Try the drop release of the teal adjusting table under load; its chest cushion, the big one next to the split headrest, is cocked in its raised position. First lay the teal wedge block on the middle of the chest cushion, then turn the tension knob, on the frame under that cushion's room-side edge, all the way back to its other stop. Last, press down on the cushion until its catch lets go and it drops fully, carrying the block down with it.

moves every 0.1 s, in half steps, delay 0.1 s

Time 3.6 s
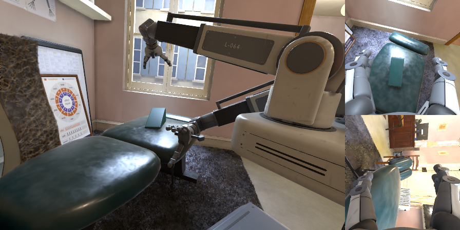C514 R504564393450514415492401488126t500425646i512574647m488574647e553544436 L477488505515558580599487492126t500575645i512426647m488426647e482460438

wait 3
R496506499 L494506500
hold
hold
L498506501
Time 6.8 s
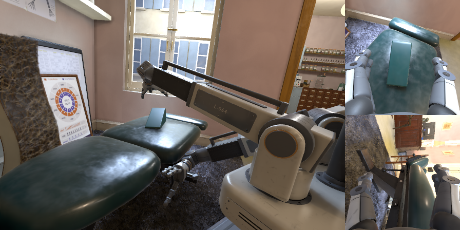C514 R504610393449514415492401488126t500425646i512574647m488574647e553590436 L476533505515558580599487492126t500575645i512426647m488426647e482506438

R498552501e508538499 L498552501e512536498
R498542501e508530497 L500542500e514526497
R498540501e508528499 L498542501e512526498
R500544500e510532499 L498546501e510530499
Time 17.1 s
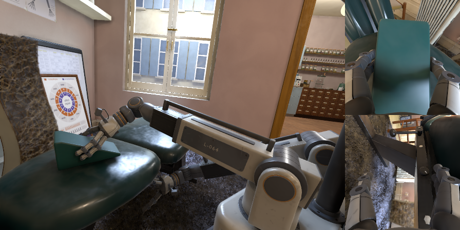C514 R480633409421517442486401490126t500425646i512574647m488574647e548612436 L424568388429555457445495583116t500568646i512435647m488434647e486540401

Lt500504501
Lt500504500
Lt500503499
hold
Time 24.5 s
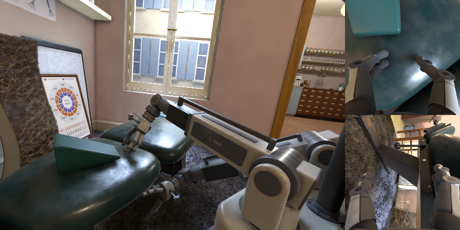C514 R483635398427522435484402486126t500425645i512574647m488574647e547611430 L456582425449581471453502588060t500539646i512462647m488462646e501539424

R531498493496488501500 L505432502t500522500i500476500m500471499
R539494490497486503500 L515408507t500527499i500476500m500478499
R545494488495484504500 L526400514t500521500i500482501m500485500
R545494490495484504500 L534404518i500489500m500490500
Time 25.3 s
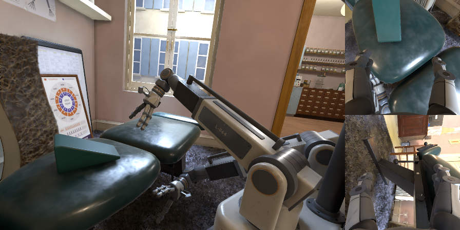C514 R498632394439515423489401489126t500425645i512574647m488574647e554612433 L465551429448581472453500588126t500575646i512427647m488426647e508514427

hold
hold
hold
hold
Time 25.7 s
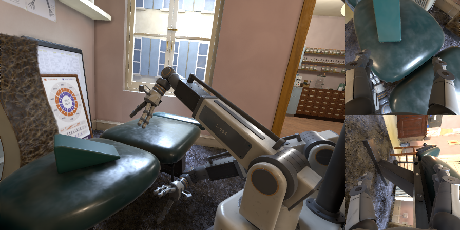C514 R498632394439515422490401489126t500425645i512574647m488574647e554612433 L465550429448581472453500588126t500575646i512426647m488426647e508513427

hold
hold
hold
hold
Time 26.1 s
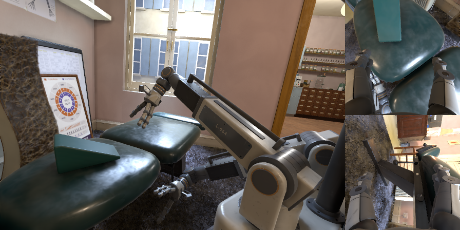C514 R498632394439515422490401489126t500425645i512574647m488574647e554612433 L465550429448581472453500588126t500575646i512426647m488426647e508513427

hold
hold
hold
hold
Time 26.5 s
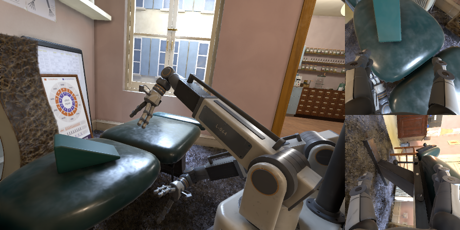C514 R498632394439515422490401489126t500425645i512574647m488574647e554612433 L465550429448581472453500588126t500575646i512426647m488426647e508513427

done
